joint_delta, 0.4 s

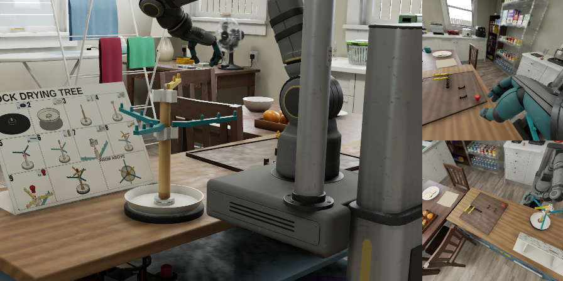R joints -5 15 7 91 135 -98 -10, 455 -81 346, 38 -46 -81, -79 -61 -2, 25, tips 12 20 105, 18 58 106, 3 58 105. Torso joints 579. Base. Camera -715 1077 495, 69 -70 -21, -71 -71 2

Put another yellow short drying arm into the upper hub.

R499500501500500499501501t500500500i500500500m500500500 B501389500
